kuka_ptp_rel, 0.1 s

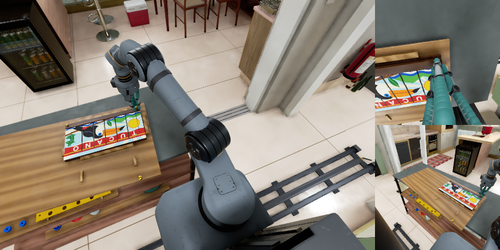R joints 4 -24 58 63 -19 68 -29, 670 152 57, 1 0 -100, 51 -86 1, 14. Torso joints 824. Base. Camera 5 140 767, 52 -22 -82, -39 -92 0

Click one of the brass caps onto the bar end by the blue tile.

PTP_REL {A1 0.08, A2 -0.03, A3 -0.08, A4 0.08, A5 0.07, A6 -0.11, A7 0.00}
GRIP(24.9)
